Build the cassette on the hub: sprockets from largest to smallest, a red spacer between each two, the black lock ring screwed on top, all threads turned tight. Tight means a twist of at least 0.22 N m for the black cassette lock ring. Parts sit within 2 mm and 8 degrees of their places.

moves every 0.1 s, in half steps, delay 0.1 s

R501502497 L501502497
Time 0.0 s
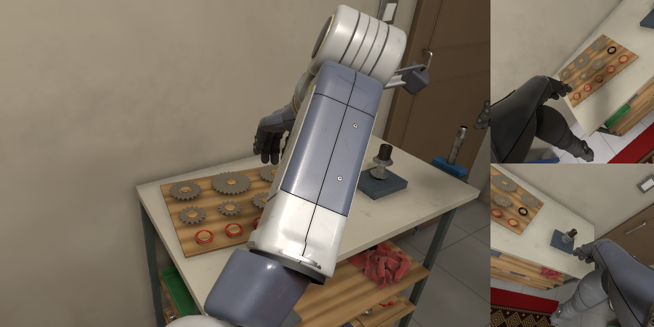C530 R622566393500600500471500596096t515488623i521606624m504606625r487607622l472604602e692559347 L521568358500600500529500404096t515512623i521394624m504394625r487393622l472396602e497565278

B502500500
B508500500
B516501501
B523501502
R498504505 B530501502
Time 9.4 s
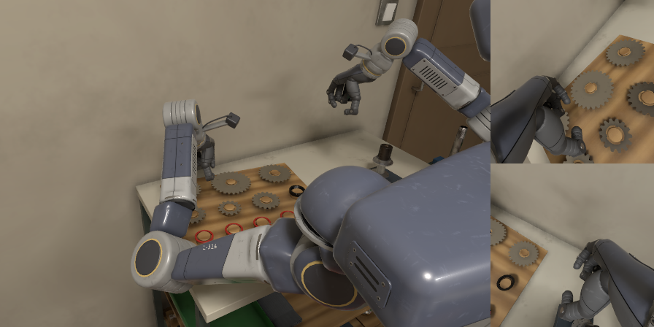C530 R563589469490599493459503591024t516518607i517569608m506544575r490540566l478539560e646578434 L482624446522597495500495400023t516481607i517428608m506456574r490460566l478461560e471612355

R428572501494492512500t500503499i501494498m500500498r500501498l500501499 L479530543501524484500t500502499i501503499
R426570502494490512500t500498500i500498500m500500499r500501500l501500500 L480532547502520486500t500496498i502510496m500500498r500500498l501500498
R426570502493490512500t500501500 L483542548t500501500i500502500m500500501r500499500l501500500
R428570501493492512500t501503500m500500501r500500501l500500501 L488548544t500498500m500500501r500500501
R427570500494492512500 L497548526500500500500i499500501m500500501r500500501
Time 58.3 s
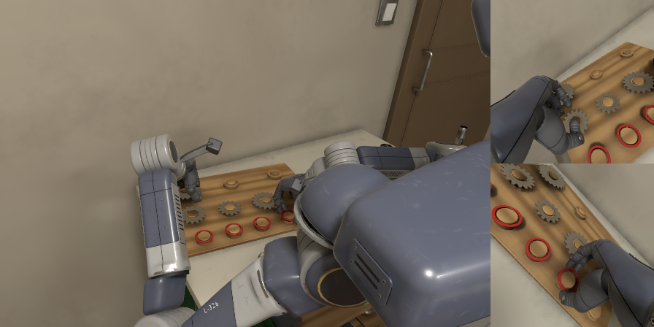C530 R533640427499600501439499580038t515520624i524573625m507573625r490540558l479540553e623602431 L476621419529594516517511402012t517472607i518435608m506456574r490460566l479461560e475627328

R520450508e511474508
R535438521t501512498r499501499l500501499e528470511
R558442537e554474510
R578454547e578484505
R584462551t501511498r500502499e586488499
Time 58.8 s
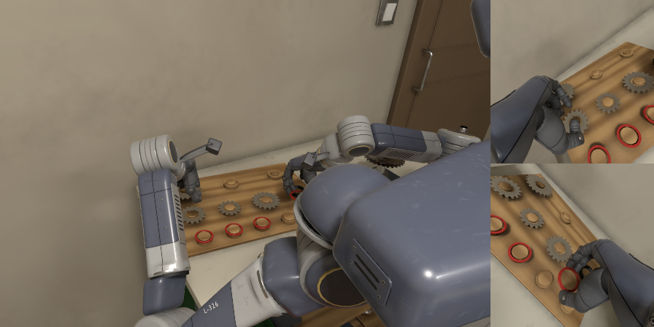C530 R540626432499600501439498580038t515520624i524573625m507573625r490541557l478541551e630595433 L476621419529594516517511402012t517472607i518435608m506456574r490460566l479461560e475627328

R585464552e585490493
R583464553e583492487
R583464553e578492483
R585464552e576492479
R585466552e568494476
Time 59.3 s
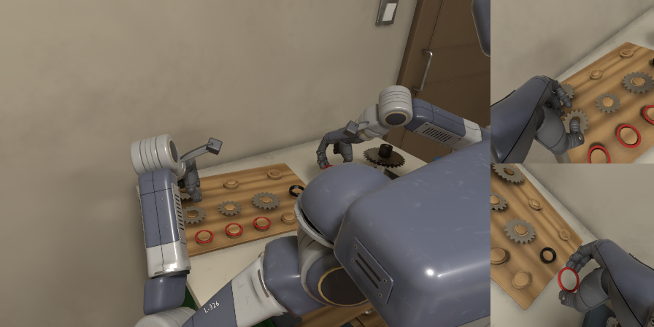C530 R563616447499600501439498579038t515520624i524573625m507573625r490543556l478542551e653593431 L476621419529594516517511402012t517472607i518435608m506456574r490460566l479461560e476627328

R585468552e563496474
R586470554e558496472
R587474556i499495499e549500472
R587480556e544504472
R582490552e541500474
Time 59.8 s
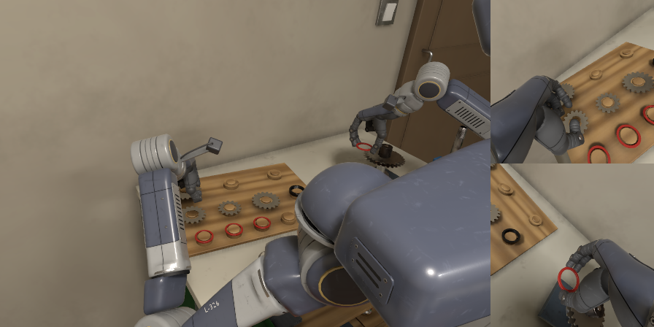C530 R587607462499600501439498579038t515520624i524573625m507573625r490543556l478542551e671593423 L476620419529594516517511402012t517472607i518435608m506456574r490460566l479461560e476627328

R576498548e534506475
R560508538501500502500e522508481
R543518526
R524526513
R508530503
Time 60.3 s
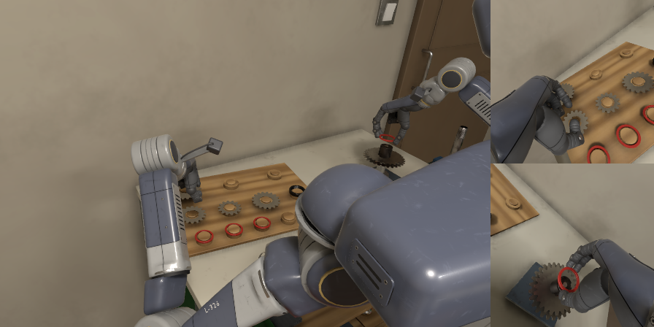C530 R605607474498600501439498579038t515520624i523573625m507573625r490543556l478542551e679595416 L477621419529594516517511402012t517472607i518435608m506456574r490460566l479461560e475627328

R500524500
R499516498
R501508497
hold
hold
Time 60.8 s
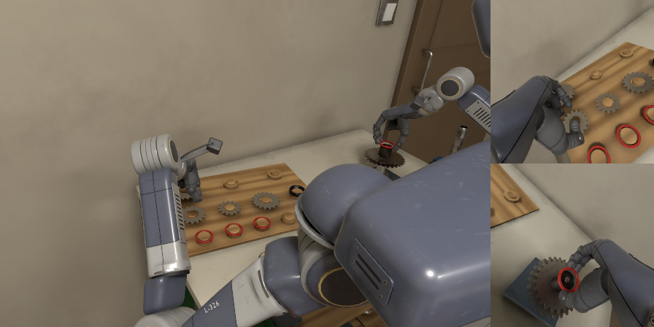C530 R606612475498600501439498579038t515520624i523573625m507573625r490543556l478542551e680599415 L477621419529594516517511402012t517472607i518435608m506456574r490460566l479461560e475627328

hold
hold
R499500498
hold
R499502498
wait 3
R501502497501500497500
R500506496
R498508496501500497500
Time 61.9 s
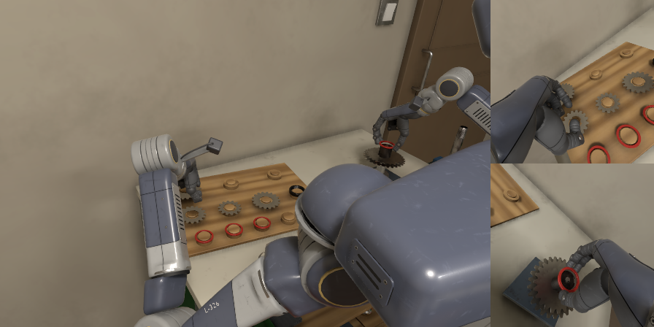C530 R606612475500600502439498579038t515520624i523573625m507573625r490543556l478542551e679599415 L477621419529594516517511402012t517472607i518435608m506456574r490460566l479461560e475627328

R501508497
R502510499
R502512499
R501518497
R501522497
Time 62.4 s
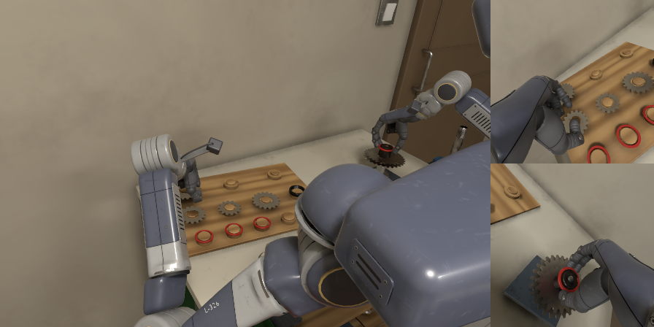C530 R606615475500600502439499579038t515520624i523573625m507573625r490543556l478542551e679600414 L477621419529594516517511402012t517472607i518435608m506456574r490460566l479461560e475627328

R501518497
R501514497t500509499i500496500m500495499
Rt500503500i500499500m500498500
Rt500499500i500501500m500501500
Rt500498500i500502500m500502500
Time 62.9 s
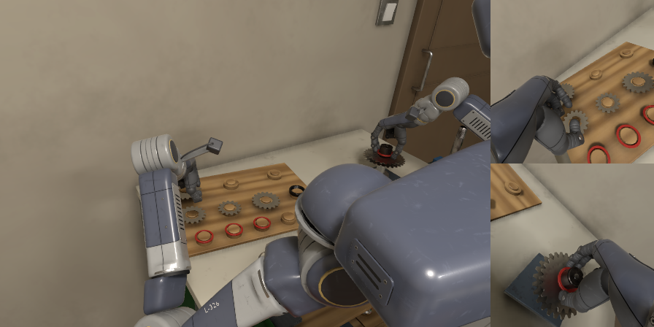C530 R606619475500600502439499579039t515519624i524573626m507574626r490543556l478542551e679603413 L477621419529594516517511402012t517472607i518435608m506456574r490460566l479461560e475627328

Rt500497500i500503500m500503500
R502502499t500496500i500504500m500504500
Rt500494500i500506500m500507500r500498504l500500503
Ri500505500r500499504l500499503
Rr500498507l501498506
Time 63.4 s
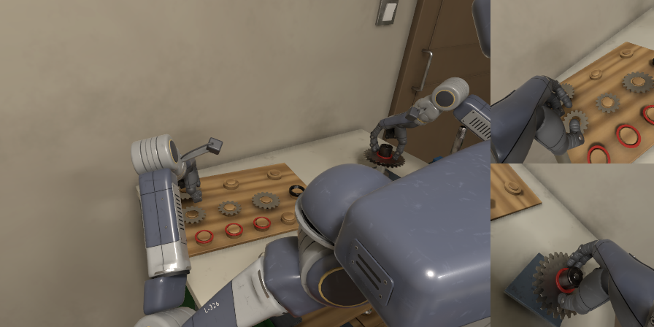C530 R606619475500600502439499579051t515514624i524579626m507580626r490542558l478541552e679603413 L477621419529594516517511402012t517472607i518435608m506456574r490460566l479461560e475627328

Rm500501500
Rr500500504l500500503
Rr500500502l500500502
Rr500500502
hold
Rl500500501
R499500498r500499501
R499492498
